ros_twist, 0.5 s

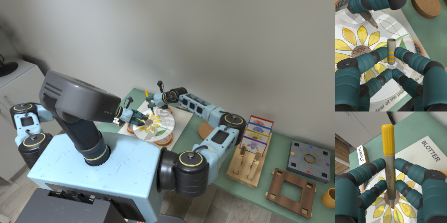R 569 50 145, 29 77 -57, 73 -56 -39, 9, tips 19 -14 131, 19 11 130, -19 12 131, -19 -13 131. L 469 69 109, 28 -69 -67, -71 -62 34, 5, tips 19 11 130, 19 -10 130, -19 -3 130, -19 6 130. Base. Camera -179 -281 923, 65 21 -73, 20 -97 -10

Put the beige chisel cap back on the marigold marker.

right_twist: {linear: {x: 0.010, y: -0.078, z: 0.040}, angular: {x: 0.09, y: 0.72, z: -0.51}}
right_gripper: {position: 0.000}
right_thumb: {thumb_x: 0.000, thumb_y: 0.000, thumb_z: 0.000}
right_index: {index_x: 0.000, index_y: 0.000, index_z: 0.000}
right_middle: {middle_x: 0.000, middle_y: 0.000, middle_z: 0.000}
right_ring: {ring_x: 0.000, ring_y: 0.000, ring_z: 0.000}
left_twist: {linear: {x: -0.002, y: -0.092, z: 0.046}, angular: {x: -0.23, y: 0.63, z: 0.50}}
left_gripper: {position: 0.000}
left_thumb: {thumb_x: 0.000, thumb_y: 0.000, thumb_z: 0.000}
left_index: {index_x: 0.000, index_y: 0.000, index_z: 0.000}
left_middle: {middle_x: 0.000, middle_y: 0.000, middle_z: 0.000}
left_ring: {ring_x: 0.000, ring_y: 0.000, ring_z: 0.000}
cmd_vel: {linear: {x: 0.000, y: 0.000}, angular: {z: 0.000}}
